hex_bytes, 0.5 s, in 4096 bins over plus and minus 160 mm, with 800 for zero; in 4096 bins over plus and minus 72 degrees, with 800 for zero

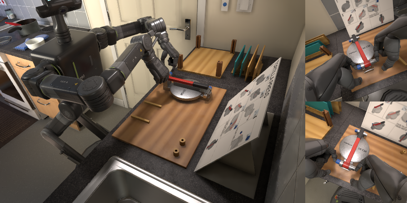R -19 561 868, -15 88 46, 77 39 -50, 15, tips 15 26 124, 14 68 125, 6 43 74, -10 40 66, -22 39 60. L 25 563 946, -26 94 -22, -87 -12 48, 16, tips 15 -25 125, 14 -70 126, 7 -43 74, -10 -40 66, -22 -39 59. Base. Camera 657, -6 63 77, 100 9 0

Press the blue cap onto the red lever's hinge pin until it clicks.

7BF8067E6800800800D6D8008008008008008008008008008008008008008008007A27FC7E8800800800D818008008008118157F3800800800800800800800800800800800800
